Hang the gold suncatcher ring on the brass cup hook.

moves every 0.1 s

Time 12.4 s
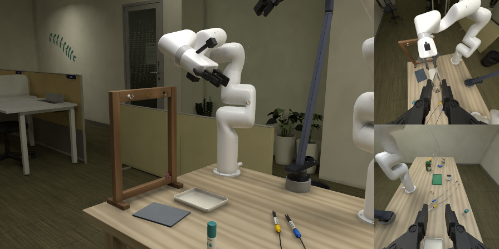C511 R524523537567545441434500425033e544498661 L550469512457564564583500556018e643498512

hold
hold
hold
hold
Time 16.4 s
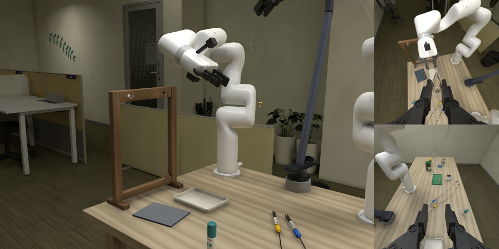C511 R524523537567545441434500425033e544498661 L550469512457564564583500556018e643498512

hold
hold
hold
hold
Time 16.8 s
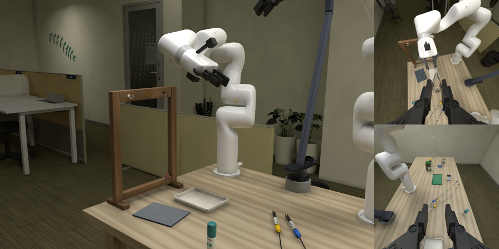C511 R524523537567545441434500425033e544498661 L550469512457564564583500556018e643498512

hold
hold
hold
hold
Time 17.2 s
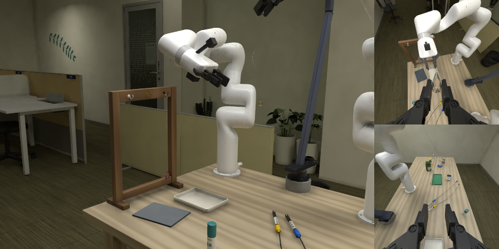C511 R524523537567545441434500425033e544498661 L550469512457564564583500556018e643498512

hold
hold
hold
hold
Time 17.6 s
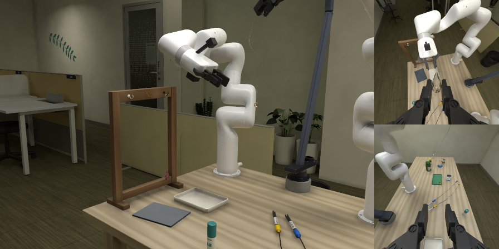C511 R524523537567545441434500425033e544498661 L550469512457564564583500556018e643498512

hold
hold
hold
hold
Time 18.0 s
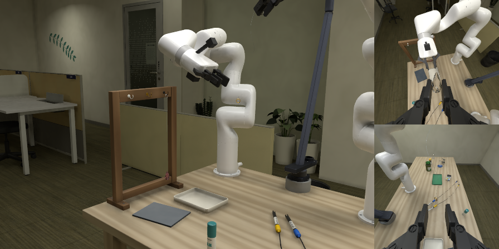C511 R524523537567545441434500425033e544498661 L550469512457564564583500556018e643498512

hold
hold
hold
hold
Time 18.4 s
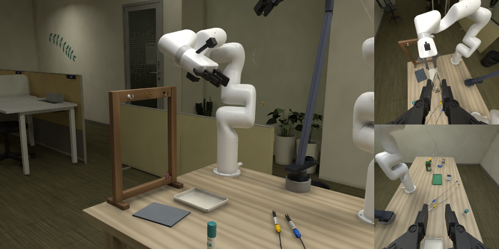C511 R524523536567545441434500425033e544498661 L550469512457564564583500556018e643498512

hold
hold
hold
hold
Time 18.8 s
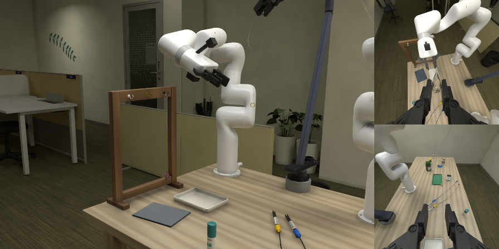C511 R524523537567545441434500425033e544498661 L550469512457564564583500556018e643498512

hold
hold
hold
hold
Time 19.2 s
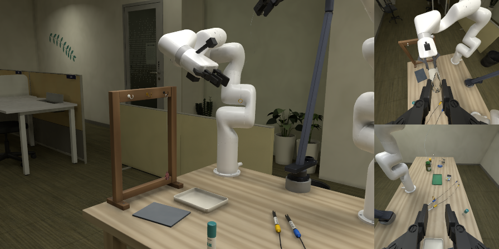C511 R524523537567545441434500425033e544498661 L550469512457564564583500556018e643498512

hold
hold
hold
hold
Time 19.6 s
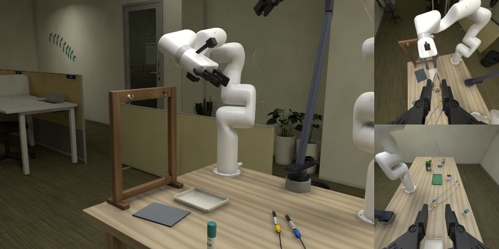C511 R524523537567545441434500425033e544498661 L550469512457564564583500556018e643498512

hold
hold
hold
hold
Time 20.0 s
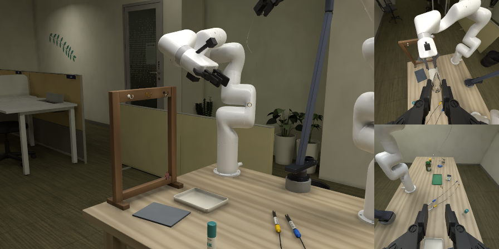C511 R524523537567545441434500425033e544498661 L550469512457564564583500556018e643498512

hold
hold
hold
hold
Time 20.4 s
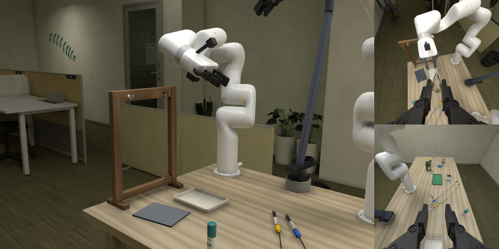C511 R524523537567545441434500425033e544498661 L550469512457564564583500556018e643498512

hold
hold
hold
hold
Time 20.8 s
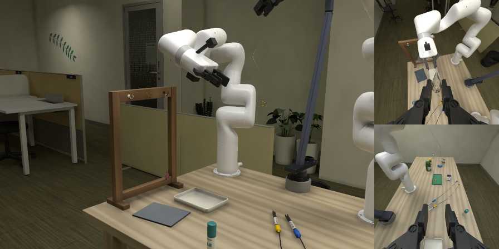C511 R524523537567545441434500425033e544498661 L550469512457564564583500556018e643498512

hold
hold
hold
hold
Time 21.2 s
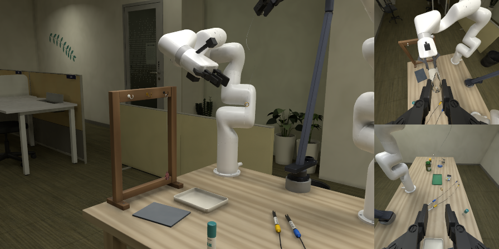C511 R524523537567545441434500425033e544498661 L550469512457564564583500556018e643498512

hold
hold
hold
hold
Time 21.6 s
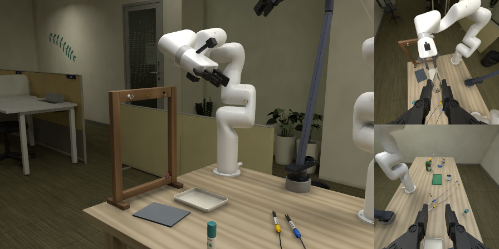C511 R524523537567545441434500425033e544498661 L550469512457564564583500556018e643498512

hold
hold
hold
hold
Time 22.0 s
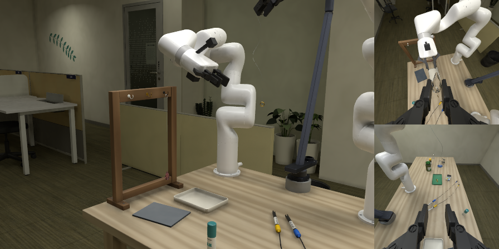C511 R524523537567545441434500425033e544498661 L550469512457564564583500556018e643498512

hold
hold
hold
hold
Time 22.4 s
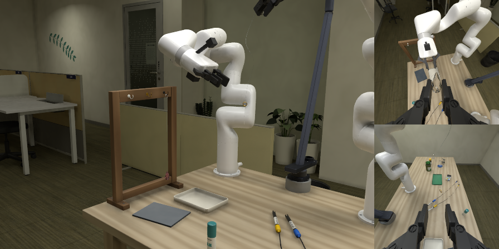C511 R524523537567545441434500425033e544498661 L550469512457564564583500556018e643498512

hold
hold
hold
hold
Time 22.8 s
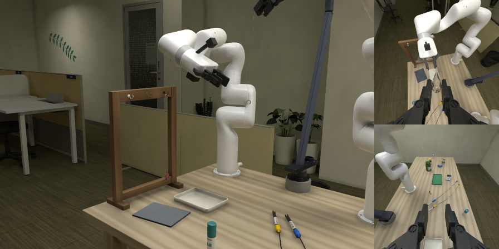C511 R524523537567545441434500425033e544498661 L550469512457564564583500556018e643498512

hold
hold
hold
hold
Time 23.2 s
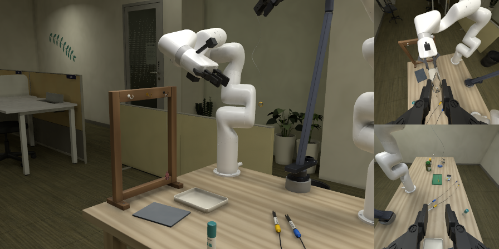C511 R524523536567545441434500425033e544498661 L550469512457564564583500556018e643498512

hold
hold
hold
hold
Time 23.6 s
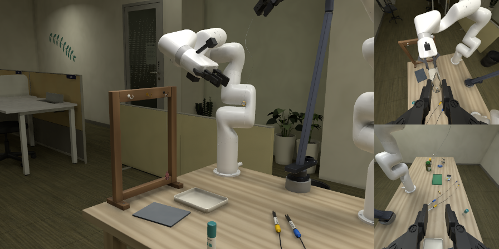C511 R524523537567545441434500425033e544498661 L550469512457564564583500556018e643498512

hold
hold
hold
hold
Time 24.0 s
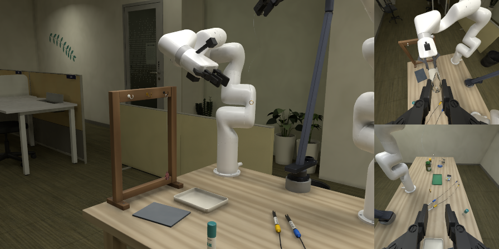C511 R524523537567545441434500425033e544498661 L550469512457564564583500556018e643498512

hold
hold
hold
hold
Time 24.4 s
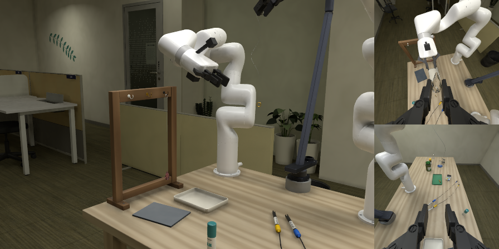C511 R524523537567545441434500425033e544498661 L550469512457564564583500556018e643498512

hold
hold
hold
hold
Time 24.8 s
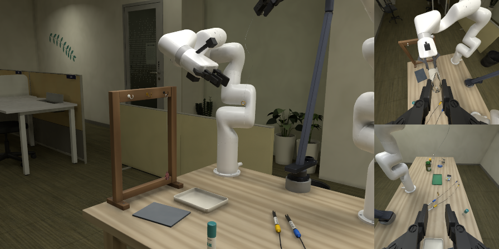C511 R524523537567545441434500425033e544498661 L550469512457564564583500556018e643498512

hold
hold
hold
hold
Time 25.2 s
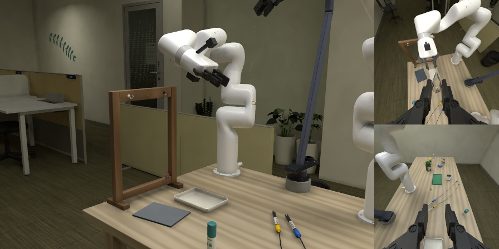C511 R524523537567545441434500425033e544498661 L550469512457564564583500556018e643498512

hold
hold
hold
hold
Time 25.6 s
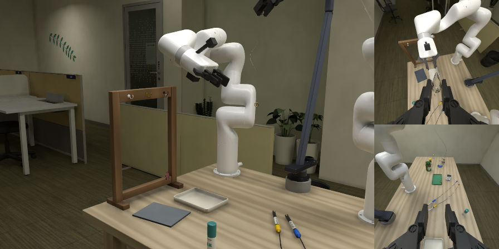C511 R524523537567545441434500425033e544498661 L550469512457564564583500556018e643498512

hold
hold
hold
hold
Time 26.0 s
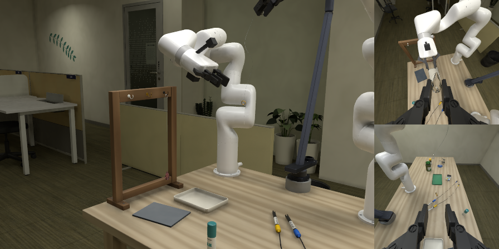C511 R524523537567545441434500425033e544498661 L550469512457564564583500556018e643498512

hold
hold
hold
hold
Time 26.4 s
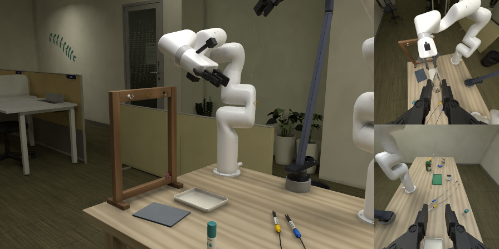C511 R524523537567545441434500425033e544498661 L550469512457564564583500556018e643498512

hold
hold
hold
hold
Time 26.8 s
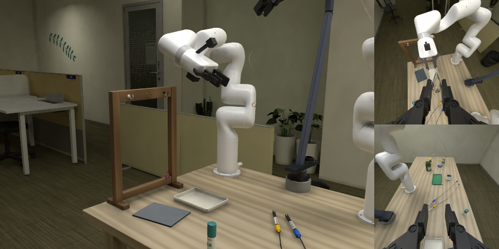C511 R524523536567545441434500425033e544498661 L550469512457564564583500556018e643498512

hold
hold
hold
hold
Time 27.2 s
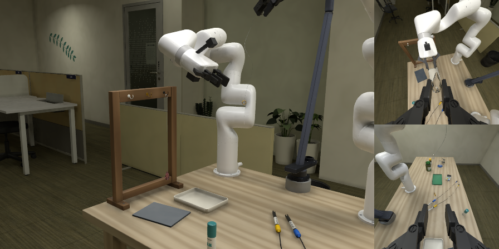C511 R524523536567545441434500425033e544498661 L550469512457564564583500556018e643498512

hold
hold
hold
hold
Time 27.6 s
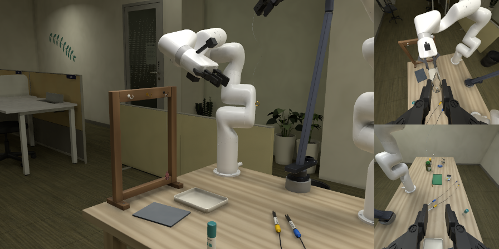C511 R524523537567545441434500425033e544498661 L550469512457564564583500556018e643498512

hold
hold
hold
hold
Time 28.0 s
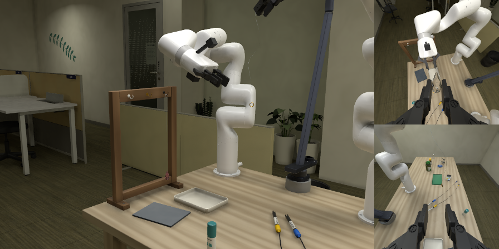C511 R524523537567545441434500425033e544498661 L550469512457564564583500556018e643498512

hold
hold
hold
hold
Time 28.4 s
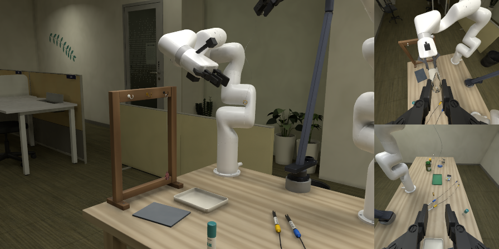C511 R524523537567545441434500425033e544498661 L550469512457564564583500556018e643498512

hold
hold
hold
hold
